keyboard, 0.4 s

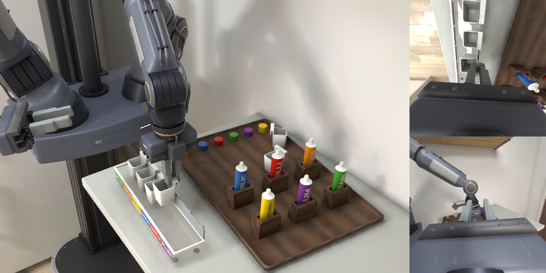R -271 465 777, 98 -15 15, 15 0 -99, 26. L -83 667 844, 0 100 0, 87 0 49, 9. Base. Camera 782, -1 55 83, 100 2 0

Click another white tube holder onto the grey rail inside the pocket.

L> f36 x9
